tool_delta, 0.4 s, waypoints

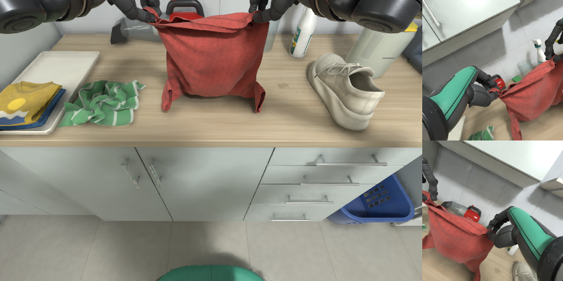R 87 154 405, -31 80 51, -11 -57 82, 0, tips 17 43 122, 23 58 125, 6 56 124, -10 43 56, -22 42 51. L -109 153 403, 32 80 51, -11 56 -82, 0, tips 16 -42 123, 24 -53 125, 5 -52 124, -10 -43 56, -22 -42 51. Base. Head 0 46. Camera 1293, 0 80 60, 100 0 0

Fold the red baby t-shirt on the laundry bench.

R503508464492500494500t500512495i498490497m500494497r499500499l501499500 L514491468508500506500t501485494i497509496m500507496r500500500l500500500
